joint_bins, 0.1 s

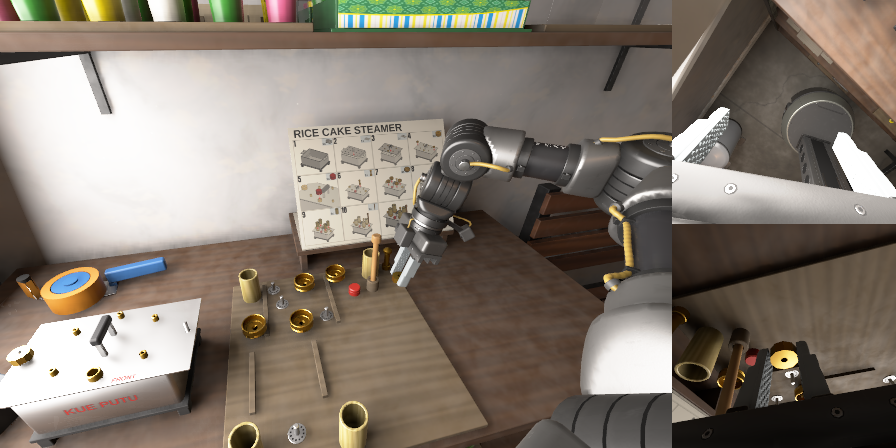R joints 123 71 -119 108 -73 20 60, 460 -444 106, 12 29 -95, -93 36 0, 26. L joints -9 135 30 126 -72 44 155, 361 395 281, 0 0 -100, 10 -99 0, 110. Torso joints 602. Base. Head -34 32. Camera 125 -51 540, 70 -48 -53, -56 -83 0

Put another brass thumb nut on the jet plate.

130 131 132 145 126 129 137 1 128 128 128 128 128 128 128 255 128 128 128 128 128 128
